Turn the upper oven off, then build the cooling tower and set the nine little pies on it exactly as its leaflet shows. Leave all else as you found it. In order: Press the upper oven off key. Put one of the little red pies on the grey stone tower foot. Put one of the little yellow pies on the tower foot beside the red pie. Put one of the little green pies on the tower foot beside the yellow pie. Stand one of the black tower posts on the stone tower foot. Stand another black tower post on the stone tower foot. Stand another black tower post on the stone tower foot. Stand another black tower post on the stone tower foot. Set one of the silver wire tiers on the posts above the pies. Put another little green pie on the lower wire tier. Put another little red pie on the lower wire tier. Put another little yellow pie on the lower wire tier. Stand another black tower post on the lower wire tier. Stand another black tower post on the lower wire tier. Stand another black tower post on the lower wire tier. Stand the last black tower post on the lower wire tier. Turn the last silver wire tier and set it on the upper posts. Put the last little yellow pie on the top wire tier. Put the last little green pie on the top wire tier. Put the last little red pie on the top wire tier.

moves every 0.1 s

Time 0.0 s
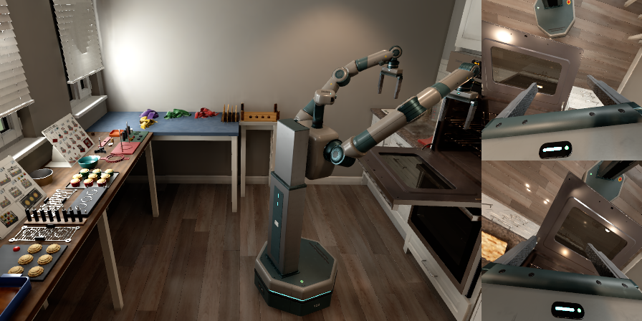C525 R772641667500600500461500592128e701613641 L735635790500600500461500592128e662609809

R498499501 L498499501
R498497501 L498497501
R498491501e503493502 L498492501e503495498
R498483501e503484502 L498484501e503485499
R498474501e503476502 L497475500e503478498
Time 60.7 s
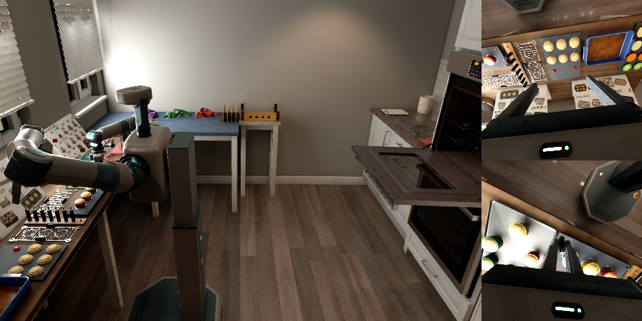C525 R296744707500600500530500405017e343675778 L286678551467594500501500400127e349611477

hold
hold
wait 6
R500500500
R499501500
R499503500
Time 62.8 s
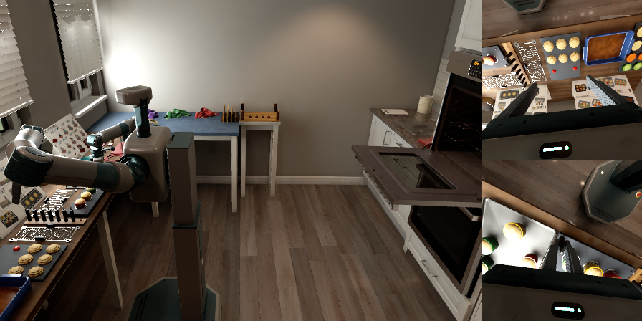C525 R295749707500600500530500405017e342677777 L286678551467594500501500400127e349611477

hold
R501500500500501500513
hold
hold
hold
R501495500
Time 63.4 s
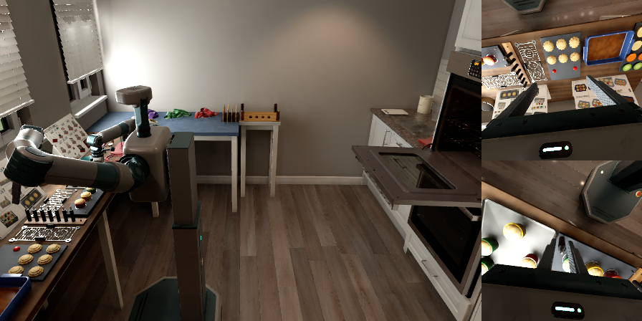C525 R295749707500600500529500404030e342678777 L286678551467594500501500400127e349611477

R501486500
R501474499
R501463499
R501459496
R500461489
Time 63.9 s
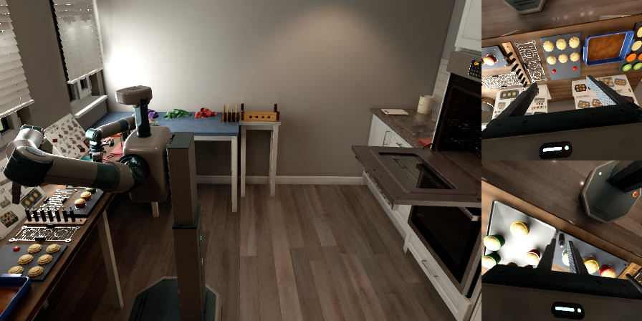C525 R295739707500600500529500404030e342674778 L286678551467594500501500400127e349611477

R498468476
R496475461
R494482448500499500500
R492488439e439501460
R492493435500500500506e438502455
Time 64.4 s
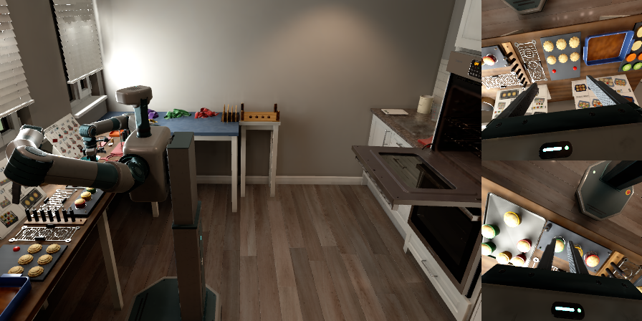C525 R293729691500600500530500405030e326673768 L286678551467594500501500400127e349611477

R493498434e440502451
R493501433e443505447
R493503433
R492505433
R492506434
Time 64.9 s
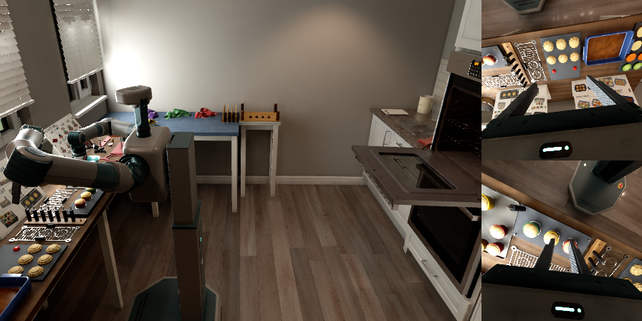C525 R290730664500600501529501404036e302675746 L286678551467594500501500400127e349610477

R492508434
R492508434
R493509435
R493509438
R494509445
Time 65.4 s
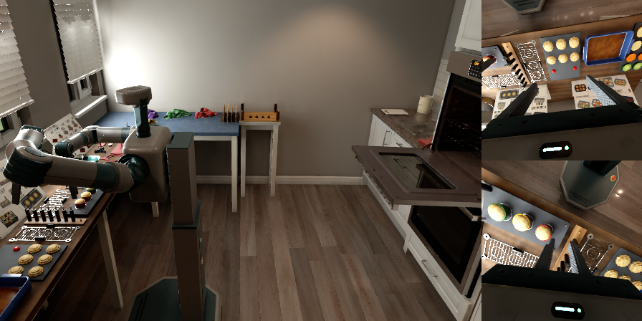C525 R286734636500600501529501404036e288678720 L286678551467594500501500400127e349610477

R496507457
R497505471
R499502485
hold
hold
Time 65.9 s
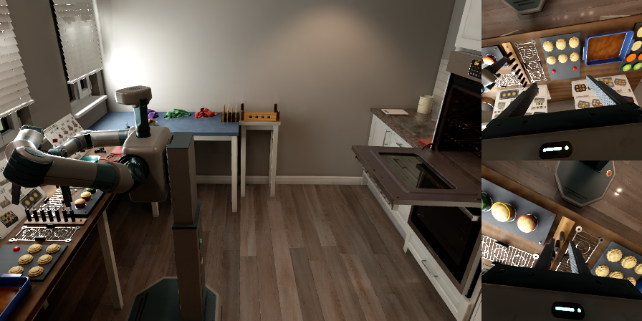C525 R285736624500600501529500404036e284680708 L286678551467594500501501400127e349610477

R501499500
hold
hold
hold
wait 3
R501499502
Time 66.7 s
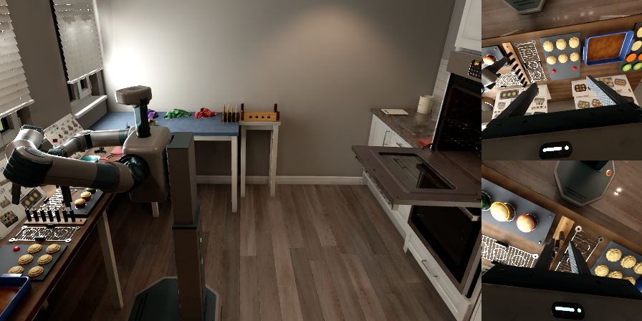C525 R285736624500600500529500404036e284680708 L286678551467594500501501400127e349611477

R501500503
hold
hold
hold
hold
R502509501500499501500
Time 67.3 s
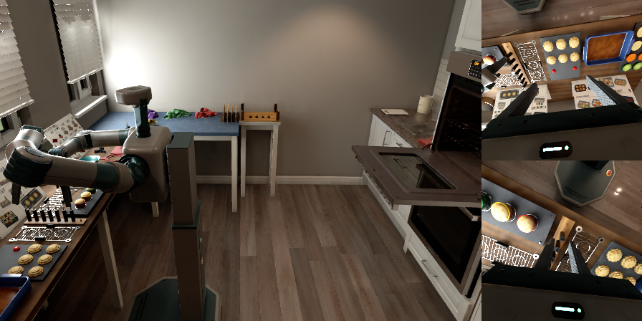C525 R285736624500600500529500404036e284680708 L286678551467594500501501400127e349611477

R502519500
R502530500
R502535501
R501534501499500500500
R501529501
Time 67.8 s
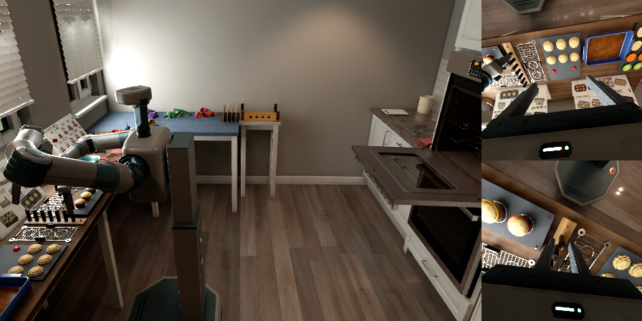C525 R285749624500600500530500405036e286687708 L286678551467594500501501400127e349611477

R501518501
hold
hold
R501500501500500500464
hold
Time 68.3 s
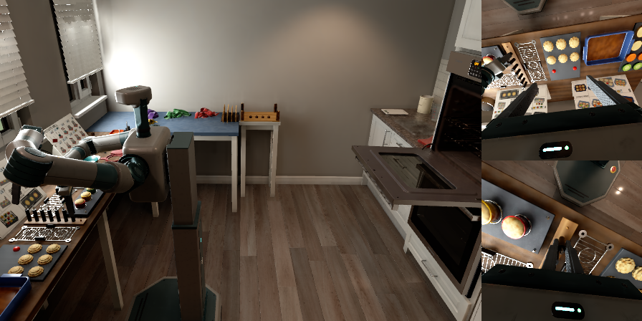C525 R285752624500600500530500405017e286690709 L286678551467594500501501400127e349611477

hold
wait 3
R501490501
R501480502
R500469505
R499465512e498476511
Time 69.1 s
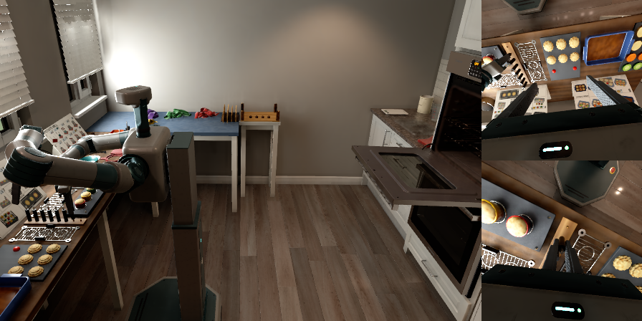C525 R285747625500600500530500405017e286688709 L286679551467594500501501400127e349611477

R496465527
R494468543
R492475557
R490481566
R489488570
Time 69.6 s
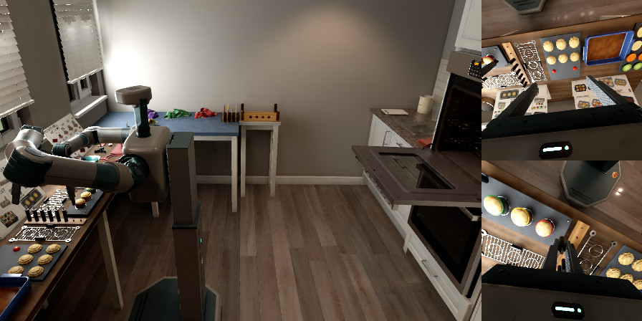C525 R282735642500600499530499405017e290679726 L286678551467594500501501400127e349610477

R489491571
R489495571
R489498572
R489501572
R489504572
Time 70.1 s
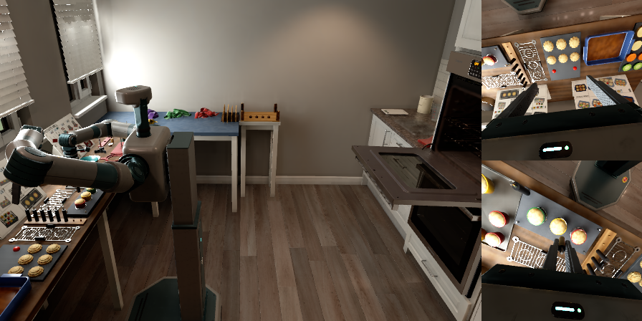C525 R276734671500600499530499405017e306677750 L286678551467594500501501400127e349611476

R489507571e543495543
R489510570
R489513568
R490517562
R493519548
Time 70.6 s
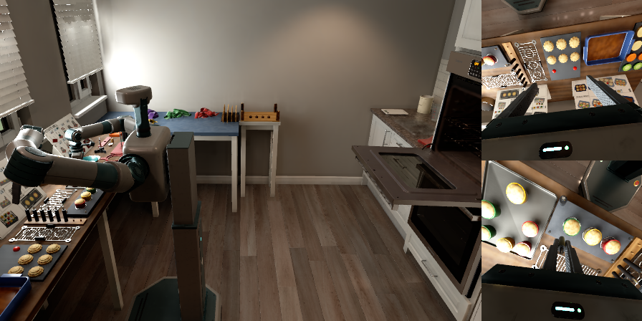C525 R271738699500600499530499405017e323676766 L286678551467594500501501400127e349611477

R495519532
R498513517
hold
hold
hold
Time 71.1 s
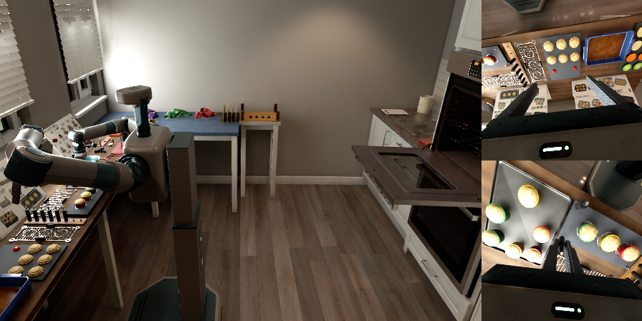C525 R270744708500600500530500405017e328677770 L286678551467594500501500400127e349611477

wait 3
R501499498
hold
R501499498
hold
hold
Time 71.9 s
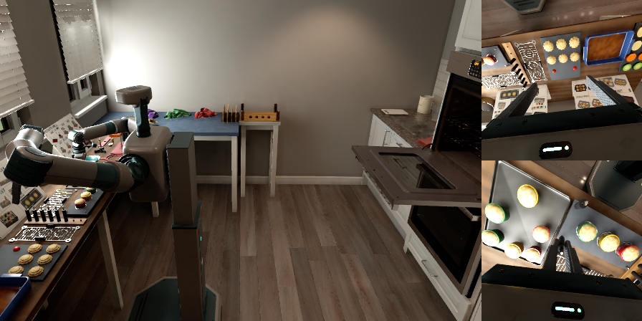C525 R270744707500600500530500405017e328677769 L286678551467594500501500400127e349610477

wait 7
R502501500
R503503500
R503505500
R502505500
R501506500
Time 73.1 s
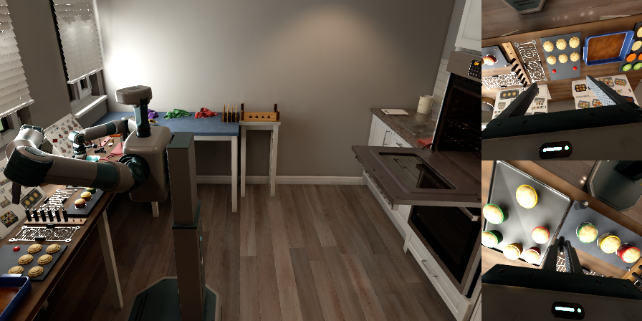C525 R270745707500600500530500405017e328678770 L286678551467594500501500400127e349610477

R501506499
R501506499
R501506499
R501507500
R501506500
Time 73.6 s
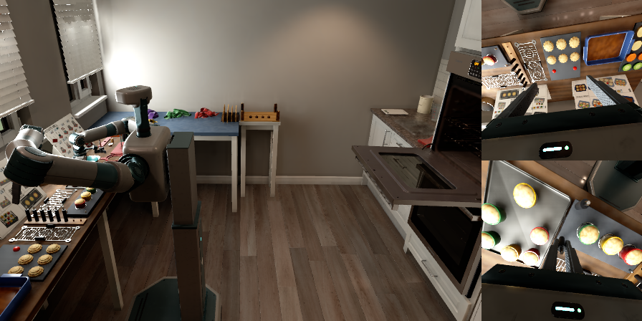C525 R270748707500600500530500405017e328679769 L286678551467594500501500400127e349610477

hold
hold
hold
R501500500500500500513
hold
hold
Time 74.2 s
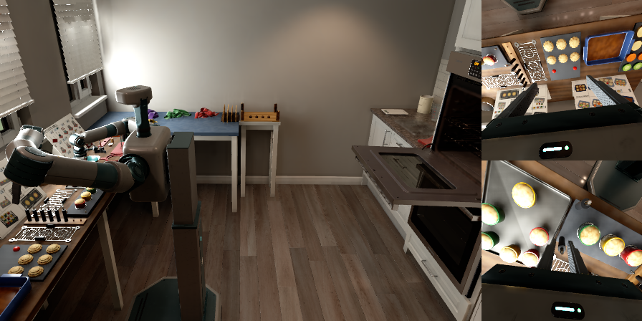C525 R270749707500600500530500405030e328680769 L286678551467594500501500400127e349611477

hold
R501494499
R501485499
R501474500
R501463500
